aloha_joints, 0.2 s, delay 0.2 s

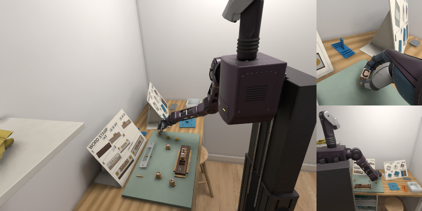R joints -4 30 9 63 0 -27 88, 408 -497 62, 48 12 -87, 24 -97 0, 21, tips 12 21 105, 20 54 105, 6 55 106, -8 34 55, -17 33 50. Torso joints 888. Base. Camera 324 617 835, 6 -89 -45, -99 -1 -11
[-0.067, 0.532, 0.155, 1.098, 0.001, -0.480, 1.543, 0.26, 0.012, 0.021, 0.105, 0.020, 0.054, 0.105, 0.006, 0.055, 0.106, -0.008, 0.034, 0.055, -0.017, 0.033, 0.050, 0.888, 0.000, 0.000, 0.000]

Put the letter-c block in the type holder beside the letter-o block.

[-0.241, 0.690, 0.123, 1.400, 0.205, -0.577, 1.493, 0.05, 0.014, 0.042, 0.098, 0.019, 0.045, 0.103, 0.005, 0.048, 0.103, -0.008, 0.034, 0.052, -0.017, 0.033, 0.047, 0.888, 0.000, 0.000, 0.000]
